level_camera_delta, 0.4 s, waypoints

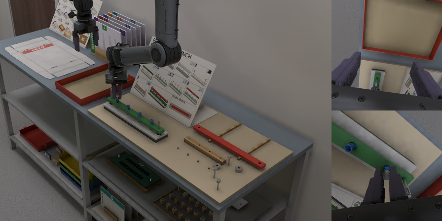R -200 1043 1796, 0 100 -1, -100 0 2, 15. L -357 880 1984, 0 100 0, 74 0 67, 94. Base. Camera 1145, 1 53 85, 100 -2 0

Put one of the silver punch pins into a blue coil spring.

R500504501500500500515 L500500500 B500500500
